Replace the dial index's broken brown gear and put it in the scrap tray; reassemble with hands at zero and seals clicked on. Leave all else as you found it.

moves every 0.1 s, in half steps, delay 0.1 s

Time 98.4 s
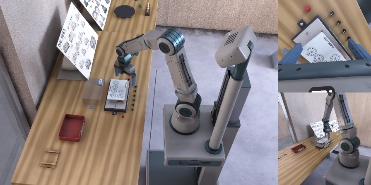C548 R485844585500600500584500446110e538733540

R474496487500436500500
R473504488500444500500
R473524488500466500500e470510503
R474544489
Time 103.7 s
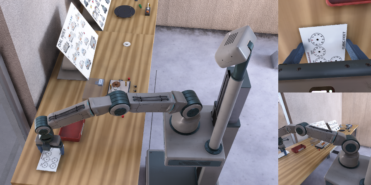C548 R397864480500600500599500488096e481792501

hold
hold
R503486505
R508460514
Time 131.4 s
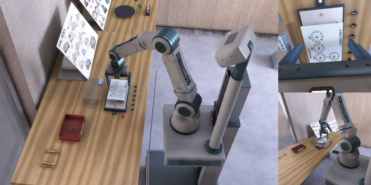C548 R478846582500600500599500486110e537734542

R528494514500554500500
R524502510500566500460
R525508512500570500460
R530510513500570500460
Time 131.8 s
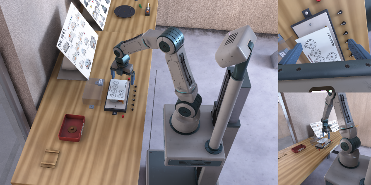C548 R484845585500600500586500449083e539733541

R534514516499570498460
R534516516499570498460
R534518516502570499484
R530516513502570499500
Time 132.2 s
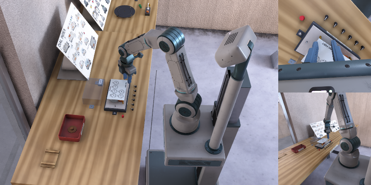C548 R491848588500600499550500413024e539733541

R527516512500570500500
R526518513500566500500
R527520512502556499500
R526530511502540499500e481508503
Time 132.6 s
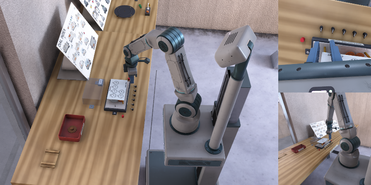C548 R497851591500600500503500400023e538733541

R526544511500520500500
R518542508
R510522506
hold
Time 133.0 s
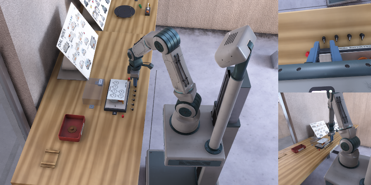C548 R501859593500600500489500401023e534736544

hold
hold
R499516498
R499532498
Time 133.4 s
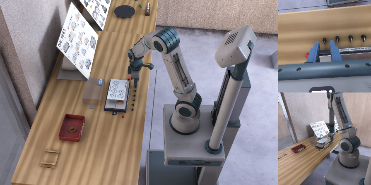C548 R502859593500600500490500401023e533736544

R500536500
R501528502
R502516499
hold
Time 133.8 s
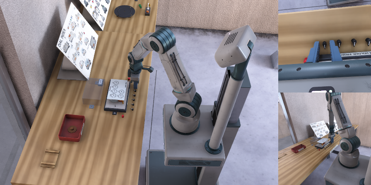C548 R502866593500600500490500401023e530738547

hold
hold
R500498500500500500477
hold
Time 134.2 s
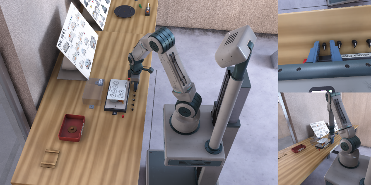C548 R502866593500600500490500401009e530738547

R500500500
hold
R497486499
R496462500
R485436497
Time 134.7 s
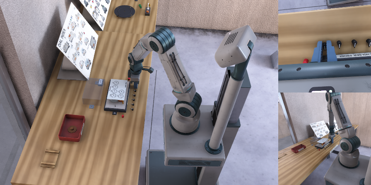C548 R501864593500600500490500401009e532737545

R468422492
R448422488
R430434484
R417448482
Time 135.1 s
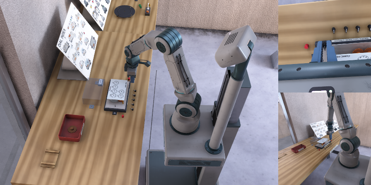C548 R491847591500600500490500401009e537734539

R411462478
R419486481
R439514485
R464528492
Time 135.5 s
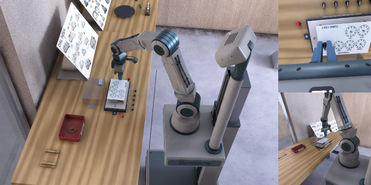C548 R476843587500600500490500401009e530736538

R485522497
R497510499
hold
hold
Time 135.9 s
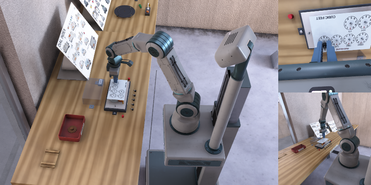C548 R473846586500600500490500401009e527738539

R502504499
R502508499500498500500
R500512500
R500512500
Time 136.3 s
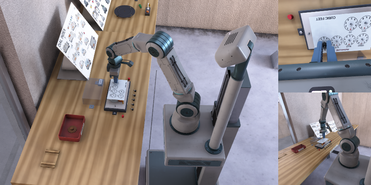C548 R473848586500600500490500400009e527738539

R500508500
hold
hold
R500500500
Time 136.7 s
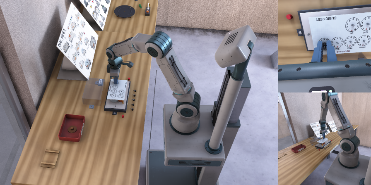C548 R473849586500600500490500400009e526738539

R500502500
R500510500
R500518500
R500516500
R500512500
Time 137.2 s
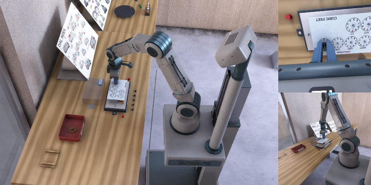C548 R473850586499600500491500400009e525738540

R500504500
R500496500
hold
R500494500
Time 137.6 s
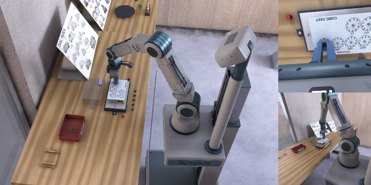C548 R473850586500600500490500400009e526738540

hold
hold
R500494500500500500514
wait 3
R502490499
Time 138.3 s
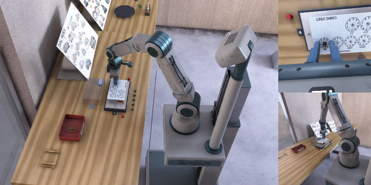C548 R473849586500600500490500400023e526738540

R506470499
R526462497
R559478495
R581502494
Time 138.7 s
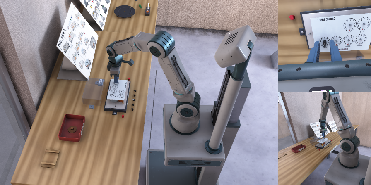C548 R477843586500600500490500400023e533735538

R587520493
R583536493
R577550494
R560556497499502498500
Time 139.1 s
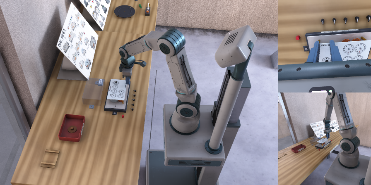C548 R495849585500600500491500400023e541732538

R533556498
R513542499
R504520500
hold
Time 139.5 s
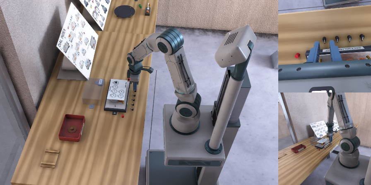C548 R501859585500600499490500401023e537734540

hold
hold
R500518500
R499532498
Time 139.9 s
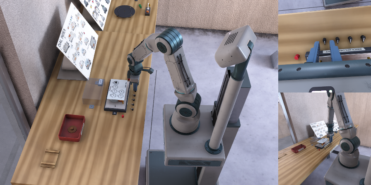C548 R501859585500600500490500401023e536734541

R497536499
R500528500
R503516501
R500506500
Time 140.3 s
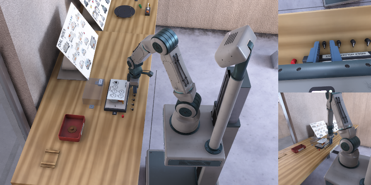C548 R501866584500600499490500401023e532736543

hold
hold
R500500500501500502477
hold
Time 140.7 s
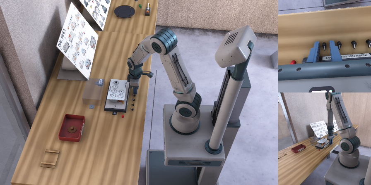C548 R501866584500600500490500401022e532736543

hold
hold
R500494500
R497474499
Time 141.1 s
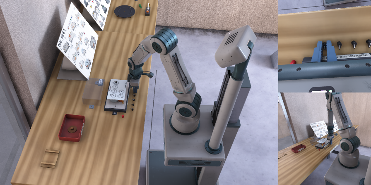C548 R501866584500600500490500401009e532736543

R491448500
R476428497
R458420491
R438428486
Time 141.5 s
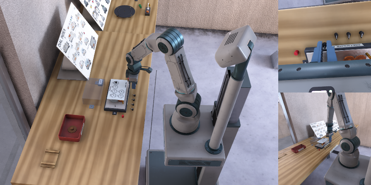C548 R496852583499600500490500401009e540732538

R423440485
R413456484e471510484
R412472480e457514487
R427500483
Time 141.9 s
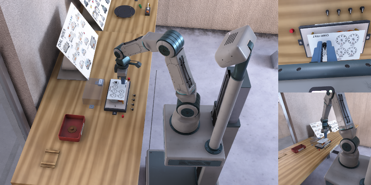C548 R479842580500600500490500401009e535734535

R450522491500500500500
R476526497
R493516499
hold
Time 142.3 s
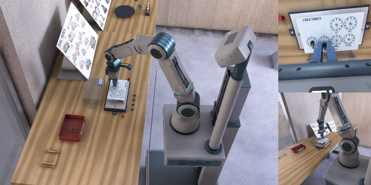C548 R472846578500600500490500401009e529736535

hold
R500500500
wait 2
R500504500
R499508498500498500500
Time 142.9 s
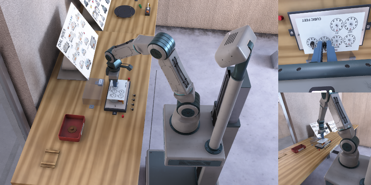C548 R473847578500600500490500401009e529736535

R497512499
R500514500500498500500
R500510500
hold
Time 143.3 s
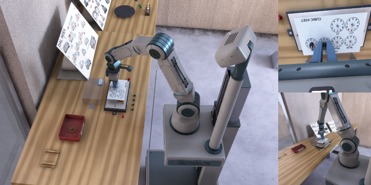C548 R472849578500600500491500400009e527737536

hold
hold
R500510500
R500518500
R500516500
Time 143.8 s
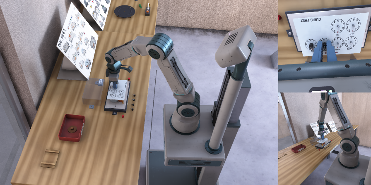C548 R472850578500600500491500400009e526737536

hold
R500504500
R500496500
R500494500
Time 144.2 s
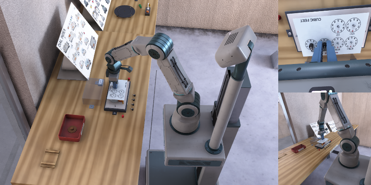C548 R472850578500600500491500400009e527737536

hold
hold
R500494500500500500514
hold
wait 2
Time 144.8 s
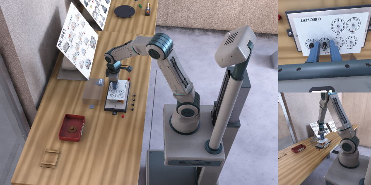C548 R472849578500600500491500400023e527737536

R502490499
R504468498
R521462497
R552478494
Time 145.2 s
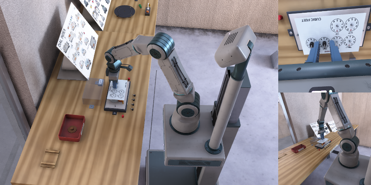C548 R473845578500600500491500400023e531735535

R576504493
R585526492500502500500
R582542492
R578550492
